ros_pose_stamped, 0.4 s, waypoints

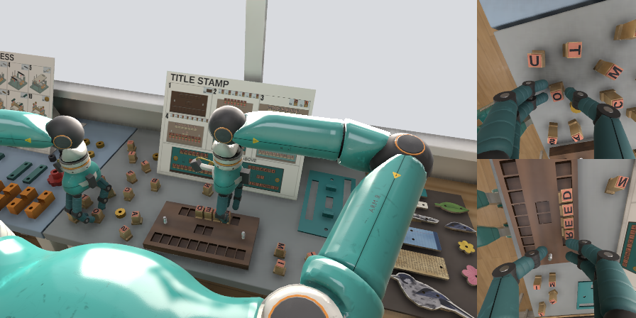R 412 -52 891, 2 1 -100, 100 -3 2, 27, tips 0 -23 146, 12 22 147, -12 22 147. L 374 288 833, 0 1 -100, 96 -28 0, 25, tips 0 21 145, 12 -21 146, -12 -20 146. Base. Camera -77 -196 1451, 76 19 -63, 25 -97 1
right_pose: {position: {x: 0.4120, y: -0.0522, z: 0.8910}, orientation: {x: 0.719, y: 0.695, z: 0.009, w: 0.002}}
right_gripper: {position: 0.0274}
right_thumb: {thumb_x: 0.0000, thumb_y: -0.0227, thumb_z: 0.1456}
right_index: {index_x: 0.0115, index_y: 0.0220, index_z: 0.1467}
right_middle: {middle_x: -0.0115, middle_y: 0.0216, middle_z: 0.1465}
left_pose: {position: {x: 0.3739, y: 0.2879, z: 0.8331}, orientation: {x: -0.799, y: -0.601, z: -0.001, w: 0.003}}
left_gripper: {position: 0.0249}
left_thumb: {thumb_x: 0.0000, thumb_y: 0.0214, thumb_z: 0.1451}
left_index: {index_x: 0.0115, index_y: -0.0211, index_z: 0.1462}
left_middle: {middle_x: -0.0115, middle_y: -0.0203, middle_z: 0.1464}
base: {forward: 0.0000, left: 0.0000, turn_left: 0.000}

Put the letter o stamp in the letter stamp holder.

right_pose: {position: {x: 0.3828, y: -0.1663, z: 0.8914}, orientation: {x: 0.835, y: 0.550, z: 0.005, w: 0.002}}
right_gripper: {position: 0.0270}
right_thumb: {thumb_x: 0.0000, thumb_y: -0.0228, thumb_z: 0.1456}
right_index: {index_x: 0.0115, index_y: 0.0221, index_z: 0.1466}
right_middle: {middle_x: -0.0115, middle_y: 0.0218, middle_z: 0.1465}
left_pose: {position: {x: 0.3746, y: 0.2884, z: 0.8305}, orientation: {x: -0.796, y: -0.605, z: -0.001, w: 0.002}}
left_gripper: {position: 0.0141}
left_thumb: {thumb_x: 0.0000, thumb_y: 0.0150, thumb_z: 0.1447}
left_index: {index_x: 0.0115, index_y: -0.0158, index_z: 0.1462}
left_middle: {middle_x: -0.0115, middle_y: -0.0148, middle_z: 0.1460}
base: {forward: -0.0001, left: 0.0002, turn_left: 0.000}
